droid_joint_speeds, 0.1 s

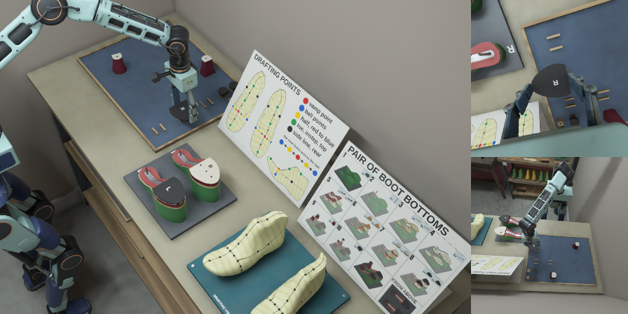R joints 0 57 -34 69 32 63 -36, 622 -196 91, 1 1 -100, 0 100 1, 87. Torso joints 412. Base. Camera 8 -1260 1323, 39 50 -77, 79 -61 1

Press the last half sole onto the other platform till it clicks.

[0.34, -0.11, -0.01, -0.09, -0.09, 0.18, -0.26, 0.46, 0.000, 0.000, 0.000, 0.00]
